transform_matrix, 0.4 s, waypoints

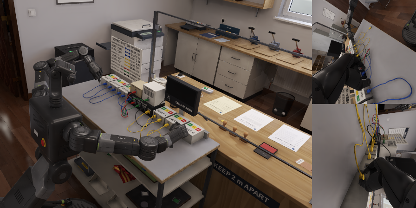R 703 -281 906, 73 6 -68, -5 100 3, 3, tips 16 34 124, 16 59 125, 7 45 63, -10 43 57, -22 42 52. L 505 400 1075, 34 0 -94, 0 100 0, 20, tips 15 -22 125, 15 -71 126, 6 -43 74, -10 -40 66, -21 -39 59. Base. Camera -450 -1204 1941, 61 62 -49, 74 -66 9
right matrix: -0.680 -0.052 0.731 0.703 -0.016 0.998 0.056 -0.281 -0.733 0.026 -0.680 0.906; gripper: 0.003; thumb: 0.016 0.034 0.124; index: 0.016 0.059 0.125; middle: 0.007 0.045 0.063; ring: -0.010 0.043 0.057; little: -0.022 0.042 0.052
left matrix: -0.939 -0.005 0.345 0.505 -0.004 1.000 0.002 0.400 -0.345 0.001 -0.939 1.075; gripper: 0.020; thumb: 0.015 -0.022 0.125; index: 0.015 -0.071 0.126; middle: 0.006 -0.043 0.074; ring: -0.010 -0.040 0.066; little: -0.021 -0.039 0.059
base: 0.000 0.000 0.000

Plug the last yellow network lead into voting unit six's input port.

right matrix: -0.678 -0.050 0.734 0.707 -0.015 0.998 0.054 -0.282 -0.735 0.025 -0.677 0.905; gripper: 0.000; thumb: 0.017 0.052 0.117; index: 0.019 0.041 0.118; little: -0.021 0.042 0.052
left matrix: -0.939 -0.005 0.344 0.506 -0.004 1.000 0.002 0.399 -0.344 0.001 -0.939 1.074; thumb: 0.015 -0.022 0.124; index: 0.015 -0.070 0.126
